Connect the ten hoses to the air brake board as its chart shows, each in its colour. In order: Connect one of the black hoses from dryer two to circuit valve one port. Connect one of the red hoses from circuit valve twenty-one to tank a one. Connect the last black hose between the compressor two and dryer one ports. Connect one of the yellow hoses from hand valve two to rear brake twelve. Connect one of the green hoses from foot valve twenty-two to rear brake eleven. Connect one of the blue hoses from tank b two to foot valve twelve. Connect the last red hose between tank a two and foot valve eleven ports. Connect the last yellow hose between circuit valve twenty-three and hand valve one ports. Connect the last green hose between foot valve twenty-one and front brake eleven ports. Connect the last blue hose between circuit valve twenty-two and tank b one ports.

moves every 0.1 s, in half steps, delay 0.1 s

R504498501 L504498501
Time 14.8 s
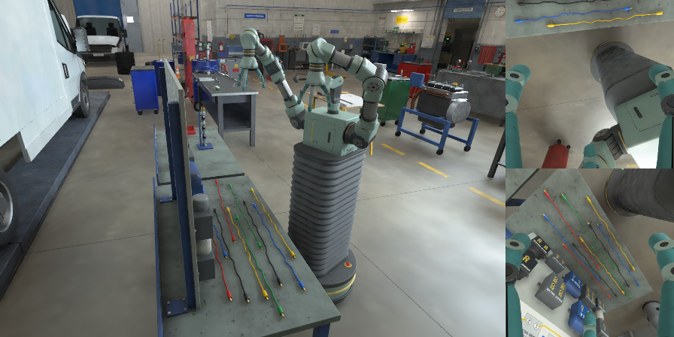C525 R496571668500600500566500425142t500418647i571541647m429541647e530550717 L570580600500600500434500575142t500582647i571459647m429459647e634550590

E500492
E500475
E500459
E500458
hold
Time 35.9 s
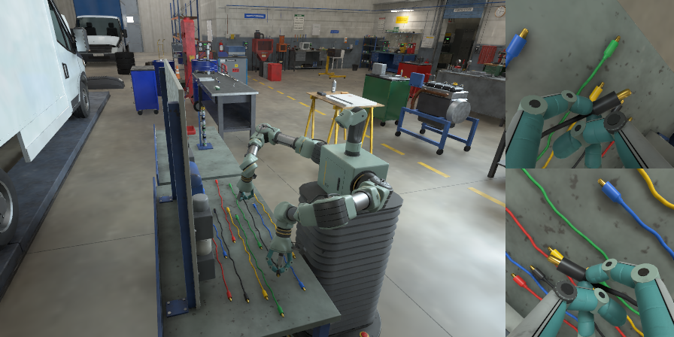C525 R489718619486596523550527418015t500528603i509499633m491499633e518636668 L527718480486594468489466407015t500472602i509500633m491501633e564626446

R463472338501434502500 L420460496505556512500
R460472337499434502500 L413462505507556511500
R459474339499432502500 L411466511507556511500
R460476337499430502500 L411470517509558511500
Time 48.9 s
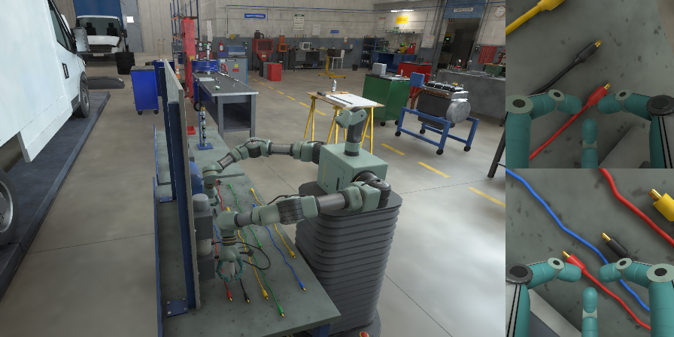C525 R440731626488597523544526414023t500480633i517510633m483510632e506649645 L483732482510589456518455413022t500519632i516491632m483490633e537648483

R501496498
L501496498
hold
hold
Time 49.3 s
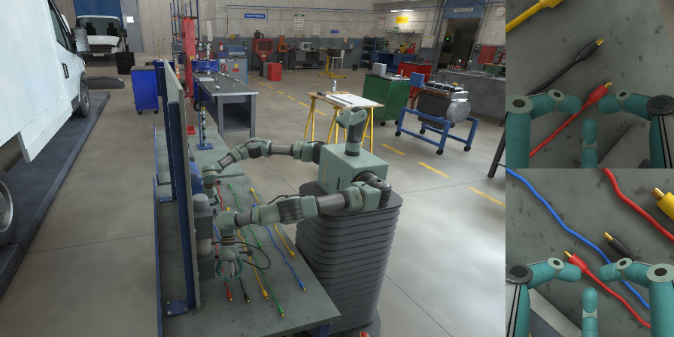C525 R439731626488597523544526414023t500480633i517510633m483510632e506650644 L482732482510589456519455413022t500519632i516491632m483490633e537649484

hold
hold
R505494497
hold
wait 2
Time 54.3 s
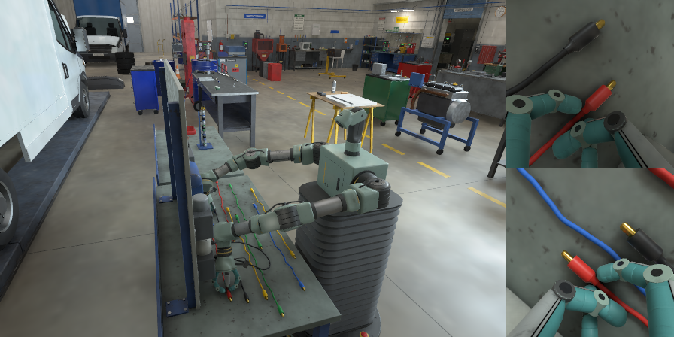C525 R433743626489596524544526414022t500528602i512507635m488507634e504661632 L479742477510589456518455413028t500472602i516491632m483490633e536660490

Ri482490487m518490487
R506496500i481493485m519493486
Ri481496486m518496487
Ri482499487m518499488
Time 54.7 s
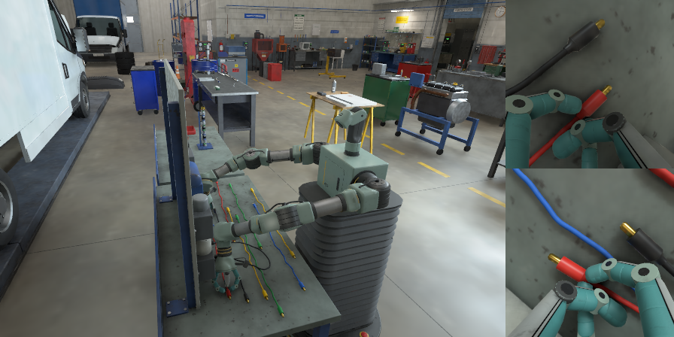C525 R433743626489596524544526414015t500528602i509498632m491498632e504661632 L479742477510589456518455413028t500472602i516491632m483490633e536660490

hold
hold
Li488507502m512507502
Li485509496m515509495
Li484509493m516510492
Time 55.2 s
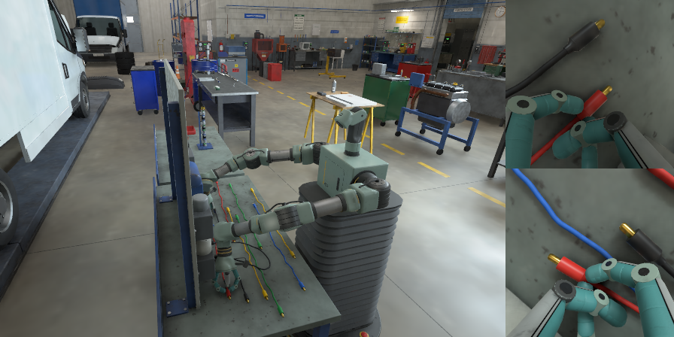C525 R433743626489596524544526414015t500528602i509498632m491499632e504660632 L479742477510589456518455413021t500472602i512493634m488493635e536660490

Li481509486m519509486
hold
Lm518504488
Li481504487
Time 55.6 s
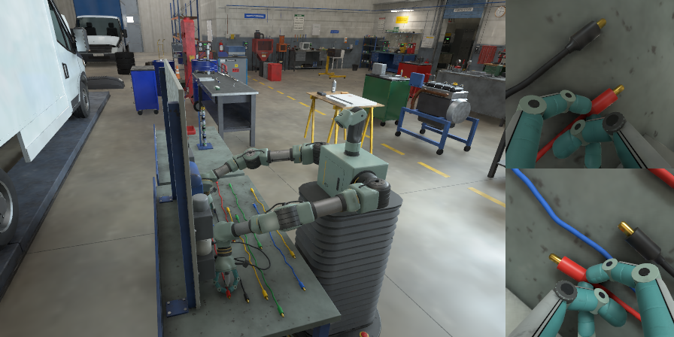C525 R433743626489597524544526414015t500528603i509499632m492499632e504660632 L479742478510589456518455413016t500472602i510499634m490500633e536660490

hold
Li482503488
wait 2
R510486503 L511490499
R515474505 L518478501
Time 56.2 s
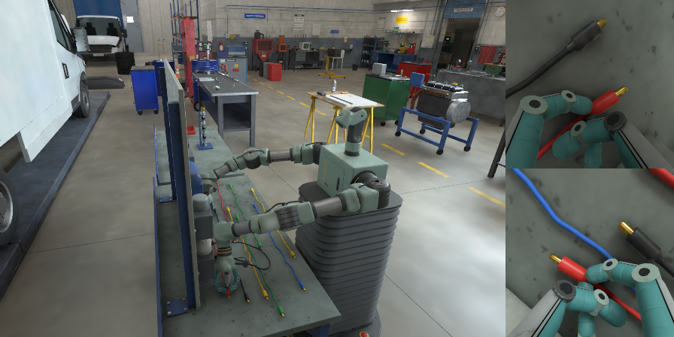C525 R433743625489597524544526414015t500528602i509499632m492499632e504660632 L479742478510589456518455413016t500472602i509500633m490500633e536660490

R529450507 L531454507
R545428510 L546432514
R574418516 L572422524
R603420525 L601424533
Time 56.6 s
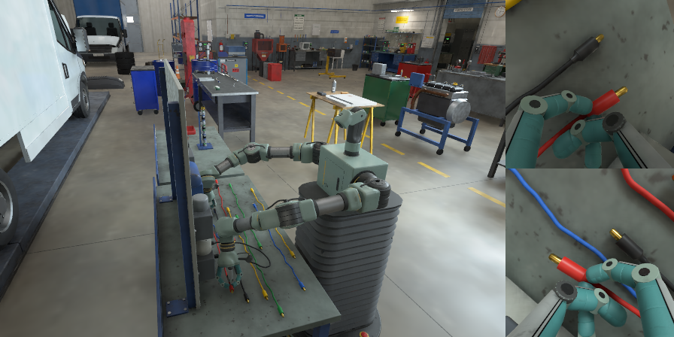C525 R437736626488596524544526414015t500528603i509499632m492499632e505655639 L483735480509589456518455413016t500472602i509500633m490500633e537653485

R633438536 L631440542
R656454543 L651454548
R670468547e576464628 L665468550
R675472549e584472622 L668474551
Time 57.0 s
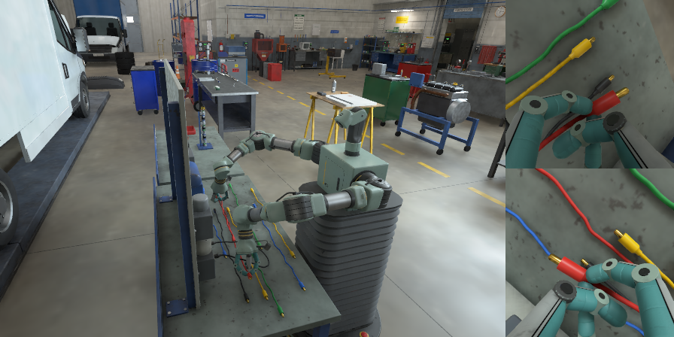C525 R458726632488596524543527414015t500528602i509499632m492499632e512644660 L503726486509589455518454413015t500472602i509500633m490500633e542639472

R674474547e589482613 L668476551
R669470543498498499500e591490601 L663474549501500498500
R642458522500490500500 L635470539500510500500
R607438497500480500500 L597460525501520502500
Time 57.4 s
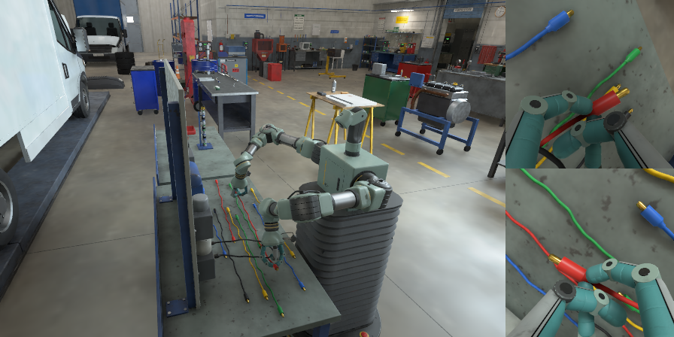C525 R485722640488596523544526414015t500528603i509499632m492499632e526640679 L529722495509589455518455413015t500472602i509500633m490500633e546634465

R559414457500466500500 L539450510505536506500
R517394424499454502500 L492442498506548506500
R488382394499444502500 L454440494508558509500
R475380377501440504500 L435442499508564509500
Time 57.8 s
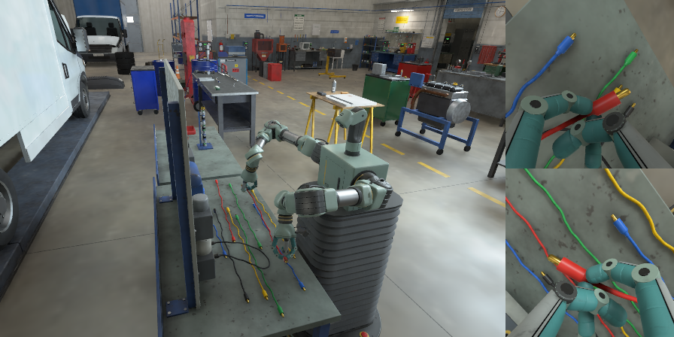C525 R494709633482596520559527424015t500528602i509499632m492499632e532636684 L535715497497590457502457410015t500472602i509500633m490500633e549628463

R471384368501440504500e443422418 L423448506508564509500
R468390363499440504500e446422410 L416452514510564509500
R468398359497440503500e450426403 L412460521510564509500
R467406354497442503500 L408466527510564509500e514486488
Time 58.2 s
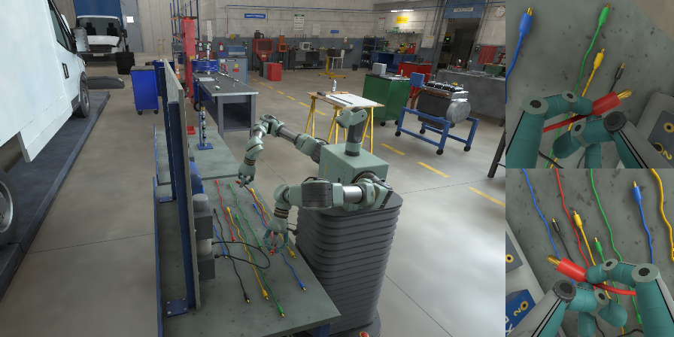C525 R488691612475596513580528448015t500528602i509499632m492499632e524624673 L522707498479591466472460413015t500472602i509500633m491500633e553619460

R465412347497442503500 L405474532510564507500e509494490
R464418345497442503500 L403480537513562506500e501506496
R462424342497440503500 L401488545513562504500
R460432342495440503500 L398494553513564504500
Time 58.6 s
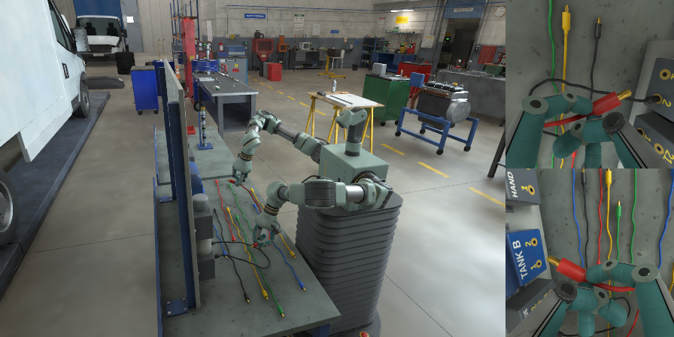C525 R482677587471596503593529476015t500528602i509499632m492499632e517614656 L506703504466592481444464425015t500472602i509500633m491500633e555617459

R458440341495440503500 L393498562513564504500
R455448340495442503500 L389504569514564502500
R450458347495446503500 L386508572514558502500
R447468357495454503500 L387512570512552502500
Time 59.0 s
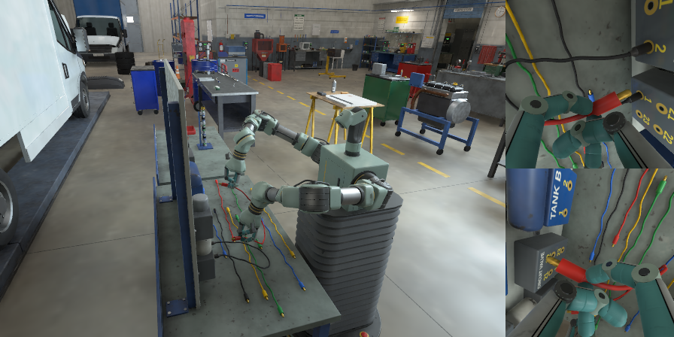C525 R474668561471595491595530506015t500528602i509499632m492499632e512609637 L488703514462593501422468447015t500472602i509500633m491500633e552623461

R453478387495466503500 L403510556508538500500
R462486419497478503500 L426508542506526502500
R478492456498488501500 L457502525
hold
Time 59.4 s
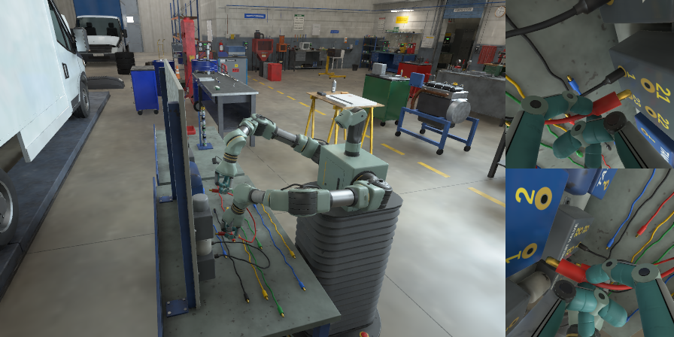C525 R467665543473595484592531524015t500528603i509499632m492499632e509610620 L472706524464592513412471463015t500472602i509500633m491500633e545630469

hold
hold
hold
hold
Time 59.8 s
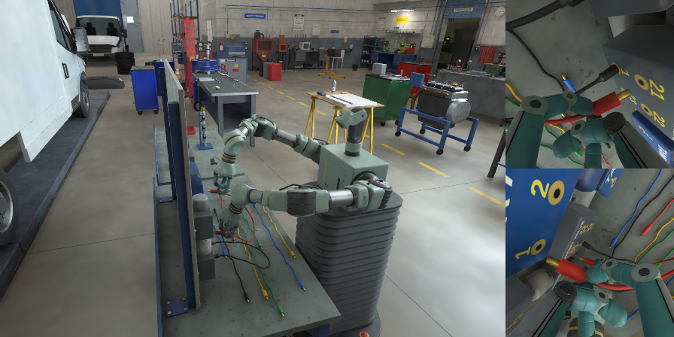C525 R466665541473595483592531525015t500528602i509499632m492499632e508610617 L471705525463592514412470464015t500472602i509500633m491500633e544632471

hold
hold
R501498502 L502498501
R501498504
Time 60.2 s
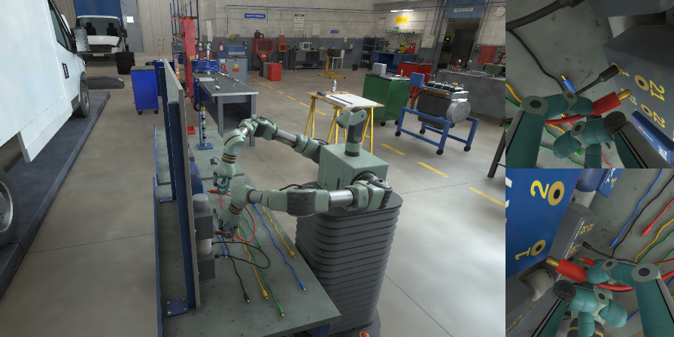C525 R466665541473595483592531525015t500528602i509499632m492499632e508610617 L471706524463592514412470464015t500472602i509500633m491500633e544632471

hold
hold
L502498501
hold
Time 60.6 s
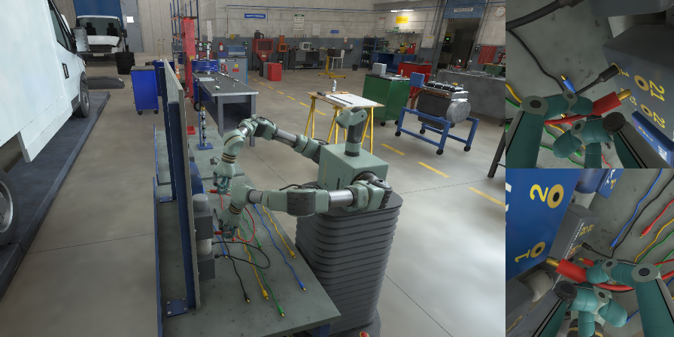C525 R465665542473595483592531525015t500528602i509499632m492499632e508611618 L470706525463592514412470464015t500472602i509500633m491500633e543632471

hold
R490506491 L482506505
R479514481 L464514510
R473518477 L457516510
R477514480 L466512509
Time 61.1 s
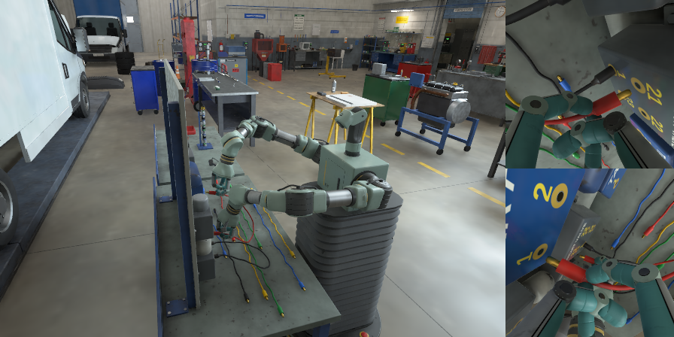C525 R463666540473595483592531525015t500528602i509499632m492499632e508611616 L467707525463592514412470464015t500472602i509500633m491500633e542633473

R485508487 L479504502
R490500493 L487498500
hold
hold
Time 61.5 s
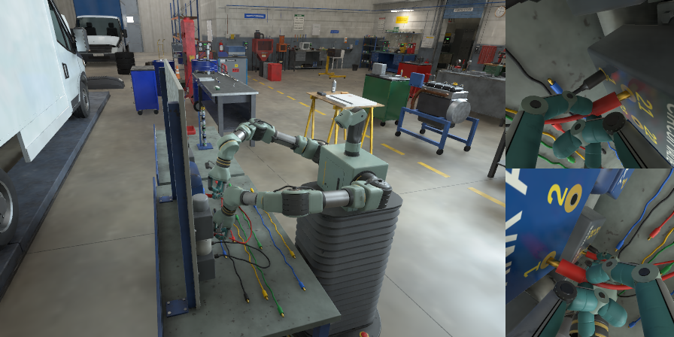C525 R460668538473595483592531525015t500528603i509499632m492499632e507613612 L463709526463592514412470464015t500472602i509500633m491500633e540636477

hold
hold
hold
hold
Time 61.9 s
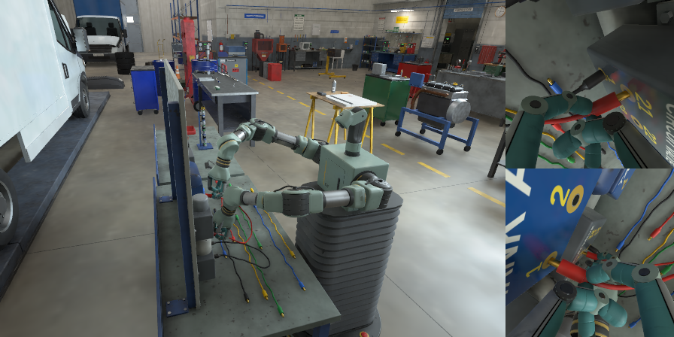C525 R460668538473595483592531525015t500528602i509499632m492499632e507614612 L463709526463592514412470464015t500472602i509500633m491500633e540636477

hold
hold
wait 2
R500492500498500508500 L501490496498498508500
R500486500495502515500 L502484494495496515500
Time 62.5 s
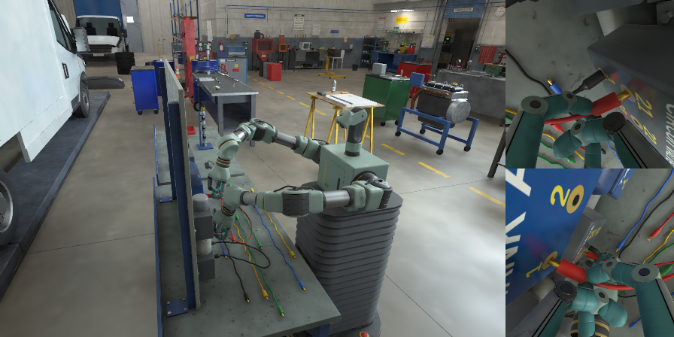C525 R460668538473595483592531525015t500528603i509499632m492499632e507614612 L463709526463592514412470464015t500472602i509500633m491500633e540636477

R498478501492502525500 L501476490493494523500
R496474501491502531500 L499472489491492529500
R486476498491502529500 L491472487492492527500e506476494
R478482496493502523500 L481478486493494523500
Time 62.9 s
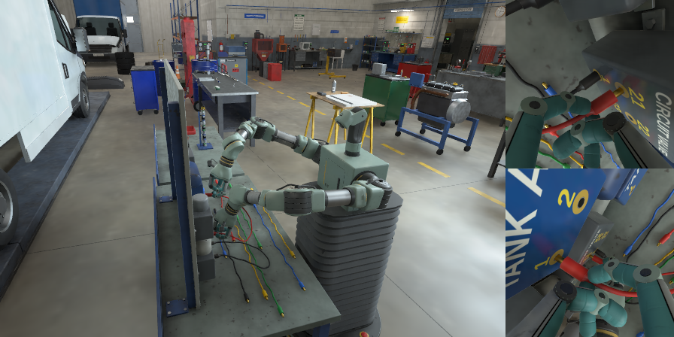C525 R460666538461590480587543523015t500528602i510501633m492502633e507613615 L463706525453588509417459463016t500472602i509498635m490498634e541634475

R469490493 L472484483
R465496491 L466490481
R467496492m518493486 L470494481
R470492495m518492486 L472490481m518508486
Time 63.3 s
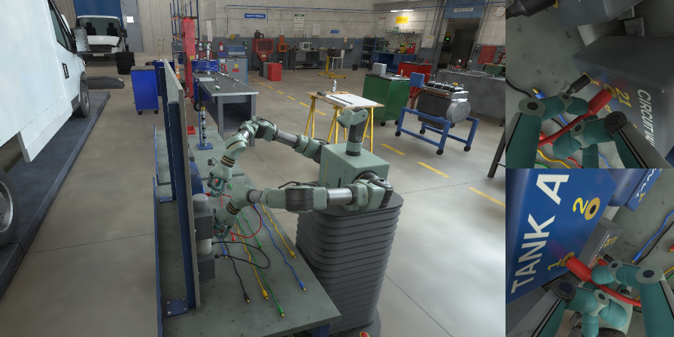C525 R457664537455587478585549521018t500528602i510506634m492506634e507613616 L461704524447584507420453462018t500472602i509494636m490494635e541632475

R474494496 L476490482m518509486
R478492496 L480488483
hold
hold
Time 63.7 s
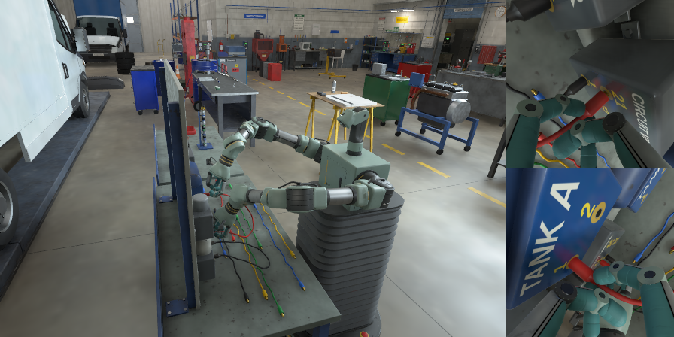C525 R456664537455587478585549521019t500528602i510508634m491508634e507613615 L460704524447584507420453462021t500472602i509491636m489492636e541633476

hold
hold
hold
hold
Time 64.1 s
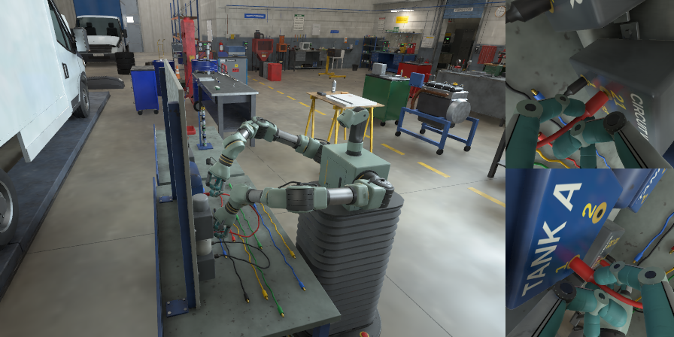C525 R456663537456587478585549521020t500528602i510508634m492508634e507613614 L460704524447584507420453462021t500472602i509491636m489491636e541632476

hold
hold
L478494483
L474494482
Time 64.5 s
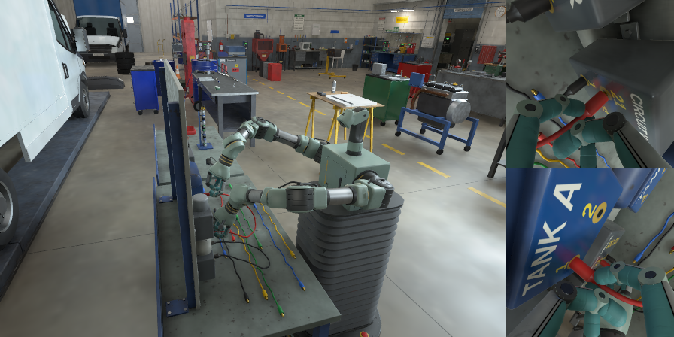C525 R456663537456587478585549521020t500528603i510508634m492508634e507613614 L460704524447584507420453462021t500472602i509490636m489491636e541632476

L470494481
L472494483
hold
hold
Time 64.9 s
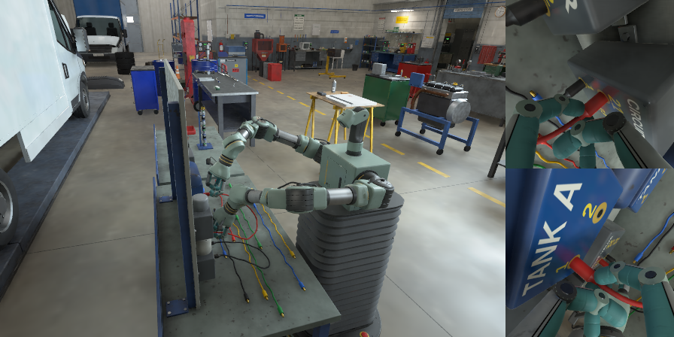C525 R456663537455587478585549521020t500528602i510508635m492509634e507613614 L459704523447585507420453462022t500472602i509489636m489490636e541633476

hold
hold
hold
hold
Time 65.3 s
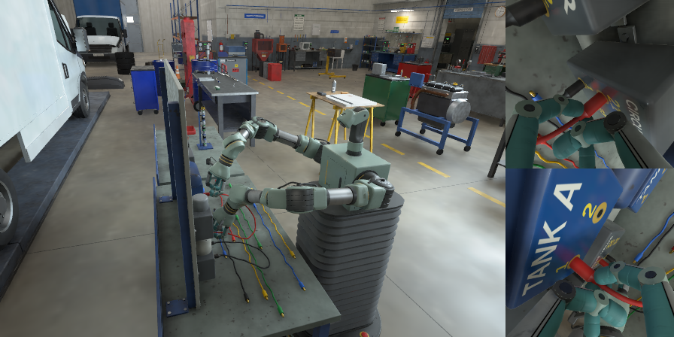C525 R456663537455587478585549521020t500528602i510508635m492508634e507613614 L459704523447585507420453462023t500472602i509489636m489489636e541633476

R490500499 L486498490
R499502502 L497502497
R509504505 L508508502
R517504505 L517510507
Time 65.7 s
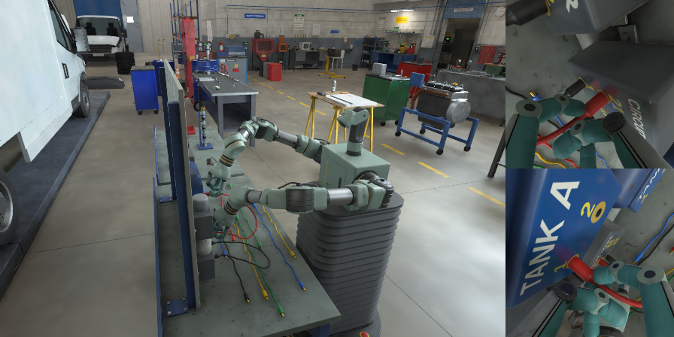C525 R456664537455587478584549521018t500528602i510506634m492506634e507613615 L459704523447584507420453462020t500472602i509491635m489492635e541633476

R519504506 L519508508
R519500506 L517504505
R515498505
hold
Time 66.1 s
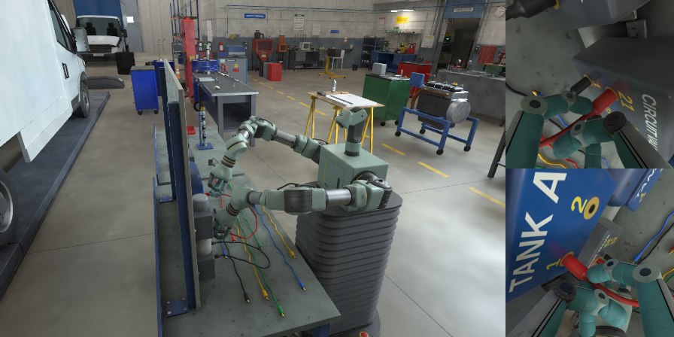C525 R458665538454586478584550521015t500528602i510499633m492500633e507612617 L461706524446584507421452462016t500472602i509500633m489500633e541632475

R511496503
hold
hold
Ri482500487m518500488
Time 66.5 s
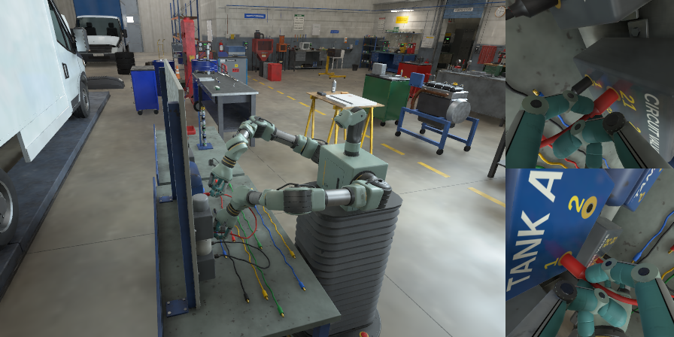C525 R458665538454586478584550521015t500528602i509498632m492498632e508612618 L461706524446584507421452462016t500472602i509501633m489501633e542632474

hold
Li517490505m485491503
Li522483511m479483510
Li522481511m478480511
Li509491507m493491507
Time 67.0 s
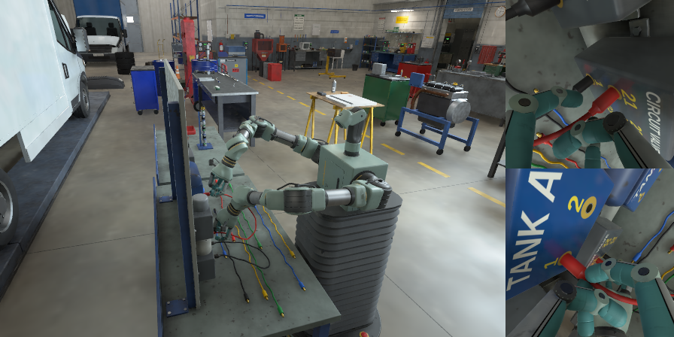C525 R458665538454586478584550521015t500528602i509498632m492498632e508612618 L462706524446584506421452462038t500472602i524490641m476490640e542632474

Li496501503m505501504
Li491505502m510506502
Li491505501m509505502
Li494503501m506503501
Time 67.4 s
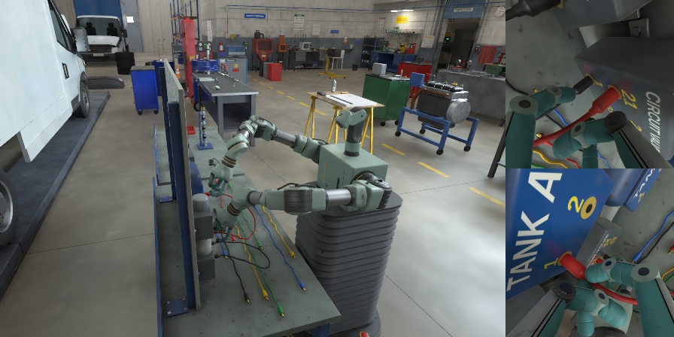C525 R458665538454586478584550521015t500528603i509498632m492498632e508612618 L462706524446584506421452462038t500472602i523487646m477488646e542632474

hold
L506496502
Li499500500m501500500
hold
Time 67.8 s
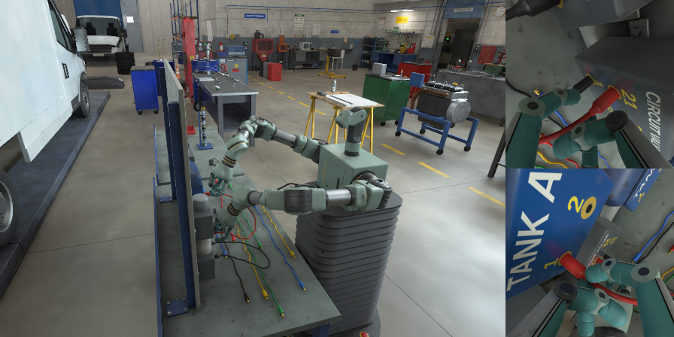C525 R458665538454586478584550521015t500528602i509498632m492498632e508612618 L462706524446584506421452462032t500472602i519489647m481490646e542632474

hold
hold
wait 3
L506496502
hold
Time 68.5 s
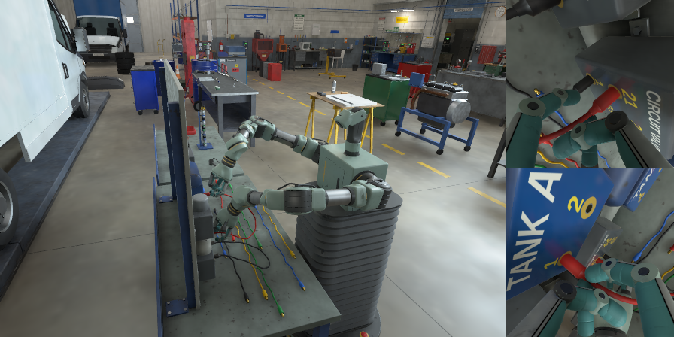C525 R458665538454586478584550521015t500528603i509498632m492498632e508612618 L462706524446584506421452462032t500472602i519489647m482489646e542632474

hold
hold
Ri504503504m495503506
Ri519513508m479514509
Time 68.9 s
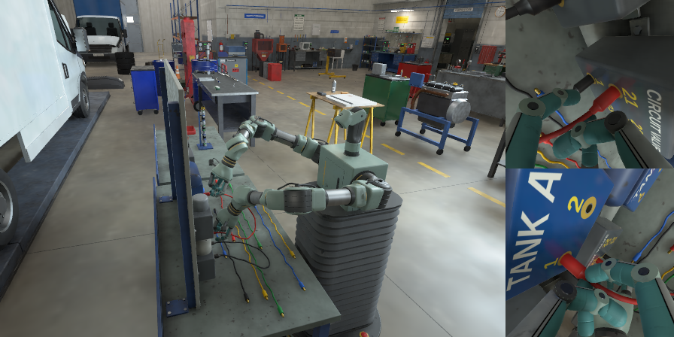C525 R458665538454586478584550521015t500528602i509498632m492498632e508612618 L462706524446584506421452462032t500472602i519489647m482489646e542632474

Ri522519512m478518512
Rm480516509
Ri501504505m499504505
Ri492497502m508497502
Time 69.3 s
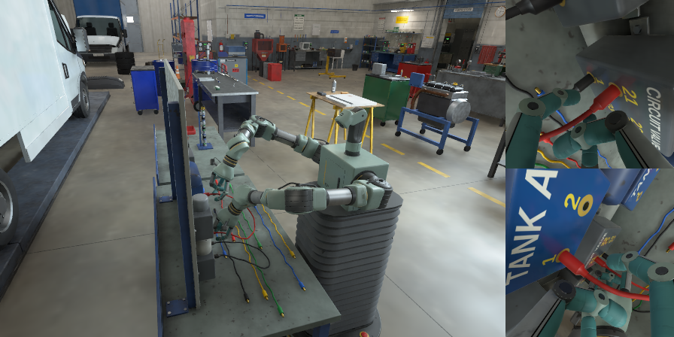C525 R459665538454586478584550521048t500528602i530515644m470516645e508612619 L462706524446584506421452462031t500472602i519489647m482489646e542632474

Ri490495501m511495500
Ri492497501m508496500
hold
hold
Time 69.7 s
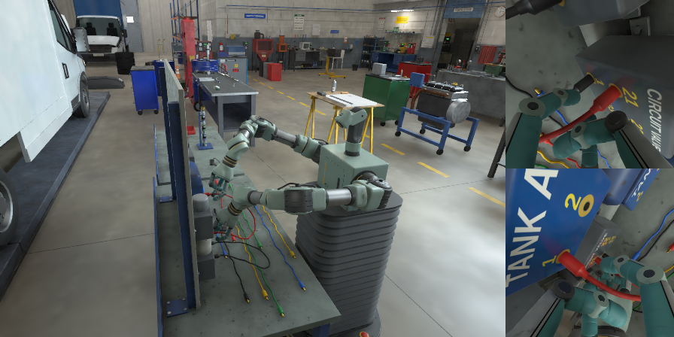C525 R459665538454586478584550521033t500529602i520511646m480511646e508612618 L462706524446584506421452462032t500472602i519489647m482489646e542632474

Rm501500500
hold
hold
hold
R508488502 L507488498
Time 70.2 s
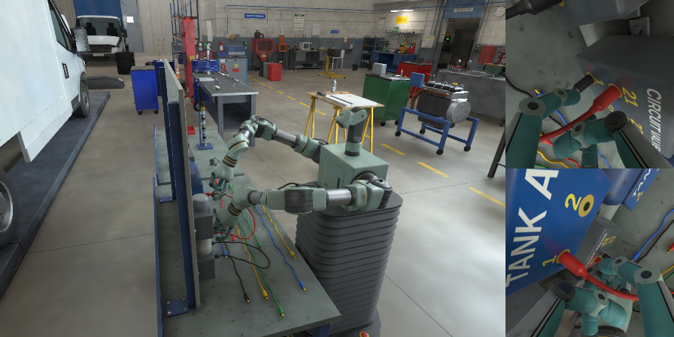C525 R459665538454586478584550521031t500528602i518511647m481510647e508612618 L462706524446584506421452462031t500472602i519489647m482489646e542632474

R513478504 L515478498
R526460510 L528460498
R538446518 L545446497
R548442529500504500500 L561436491
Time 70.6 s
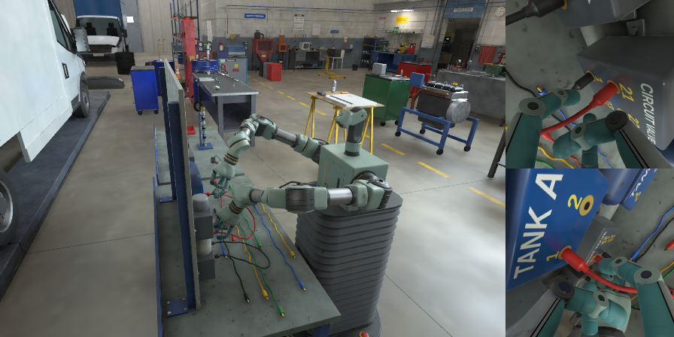C525 R461661539454586478584550521031t500528602i518511647m481510647e508610619 L464702524446584506421452462032t500472602i519489647m482489646e543630473

R549448540500508500500 L570438484e534448462
R539468545501512498500 L563450477500498500500e534456464
R523484540501512498500 L550468473
R510496528501510498500 L529484480
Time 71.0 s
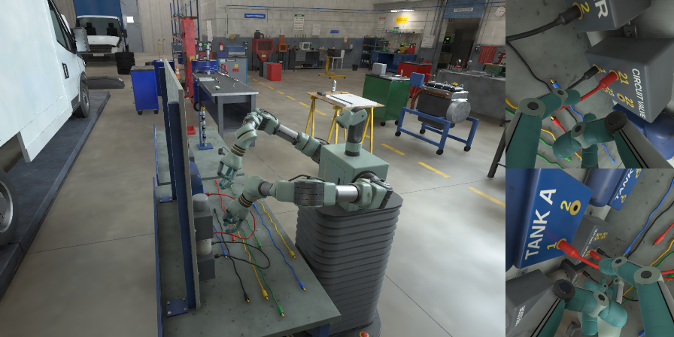C525 R468654545453586480585550517031t500529602i518511647m481510647e512604625 L474693522445583506422451462032t500472602i519489647m482489646e548621467

hold
L506496495
hold
R504496501
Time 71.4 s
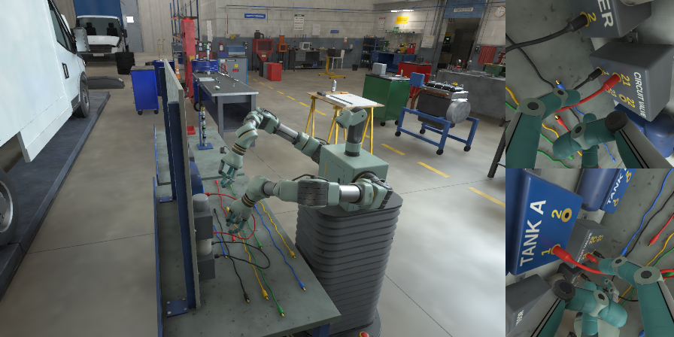C525 R468654548454587482586549515031t500528602i518511647m481510647e512604627 L476692519446584506421452461031t500472602i519489647m482489646e551619464

hold
hold
hold
L500498500
hold
